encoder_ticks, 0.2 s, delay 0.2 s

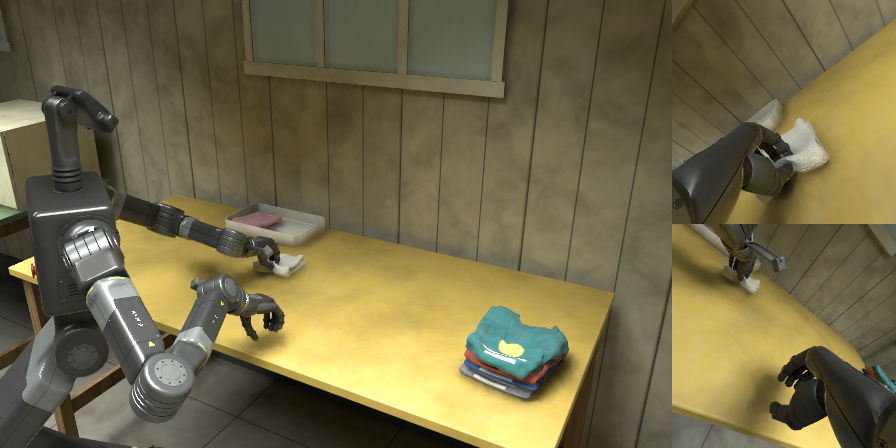R joints 19 63 -36 137 32 -58 38, 381 -193 47, 15 8 -98, 89 42 17, 30, tips 15 24 125, 21 69 126, 4 69 125, -12 70 121, -27 72 109. L joints 57 26 -74 101 0 -106 96, 539 160 30, 28 22 -93, -74 -57 -36, 1, tips 17 -45 121, 25 -62 126, 4 -61 125, -13 -56 122, -27 -57 109. Torso joints 266. Base. Camera -31 -1491 905, 40 83 -39, 90 -44 -2
2265,2765,1638,3608,2415,1393,2482,30,15,24,125,21,69,126,4,69,125,-12,70,121,-27,72,109,2695,2341,1201,3195,2047,837,3144,1,17,-45,121,25,-62,126,4,-61,125,-13,-56,122,-27,-57,109,266,0,0,2048

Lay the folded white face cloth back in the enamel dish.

2265,2765,1638,3608,2415,1393,2482,30,15,25,124,21,69,126,4,69,125,-12,70,121,-27,71,109,2726,2349,1231,3216,2081,814,3105,0,20,-75,103,20,-38,115,5,-49,120,-13,-55,122,-27,-57,109,266,0,0,2048
